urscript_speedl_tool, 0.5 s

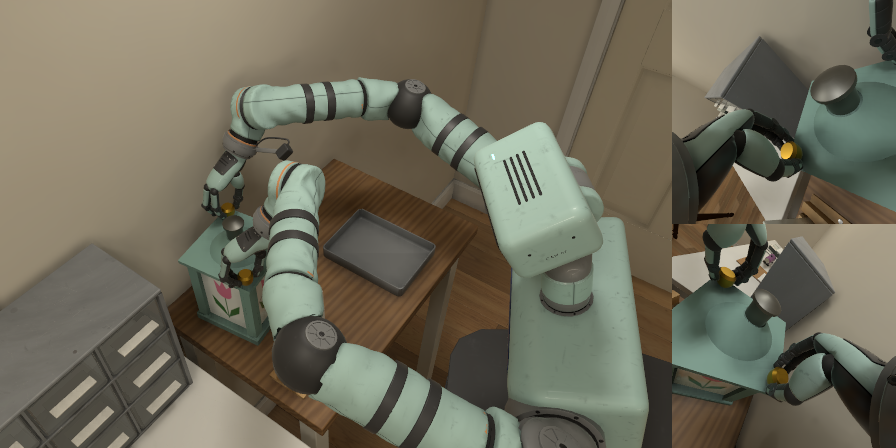R -204 793 798, 0 100 -1, -76 0 -65, 20, tips 12 22 104, 20 54 105, 5 55 106. L -153 793 636, -1 100 0, 91 0 42, 20, tips 14 -22 104, 20 -55 105, 5 -55 105. Base. Camera 990, 0 72 69, 100 0 0

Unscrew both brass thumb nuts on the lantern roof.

speedl(in_tool([0.000, 0.000, -0.001, 0.01, 0.00, 1.54]), a=5) # right
rq_move(167) # right
set_thumb([0.002, -0.023, 0.004]) # right
set_index([0.003, 0.018, 0.003]) # right
set_middle([0.000, 0.015, 0.003]) # right
speedl(in_tool([0.000, 0.002, -0.001, -0.02, 0.00, 1.56]), a=5) # left
rq_move(167) # left
set_thumb([-0.001, 0.021, 0.004]) # left
set_index([0.001, -0.015, 0.003]) # left
set_middle([0.000, -0.014, 0.003]) # left
set_base([0.000, 0.000, 0.000])
